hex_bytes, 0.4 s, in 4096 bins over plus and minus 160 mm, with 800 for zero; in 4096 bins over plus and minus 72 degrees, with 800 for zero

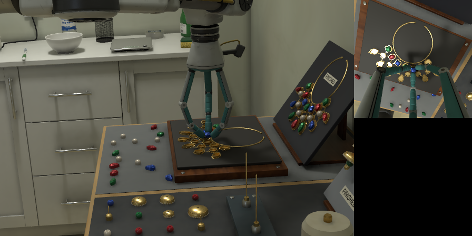R 49 439 1194, 0 100 0, -12 0 -99, 15, tips 0 -13 199, 12 8 199, -12 7 199. Base. Camera 489, -1 32 95, 100 4 0

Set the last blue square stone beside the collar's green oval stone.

7FE7FF86E800800800ED9800800800800800800800800800800800800
